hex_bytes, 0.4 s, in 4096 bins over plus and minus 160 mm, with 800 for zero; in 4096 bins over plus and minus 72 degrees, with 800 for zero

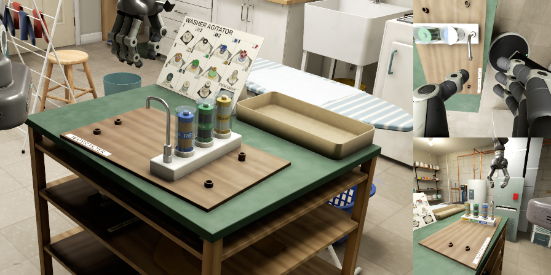R -147 403 1385, -1 100 -1, -66 -1 -75, 50, tips 0 -37 176, 30 35 178, 0 36 178, -30 35 178. Base. Camera 754, 2 41 91, 100 -5 0

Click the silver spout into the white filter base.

7F28137D28128057FFAAF800800800800800800800800800800800800800800800
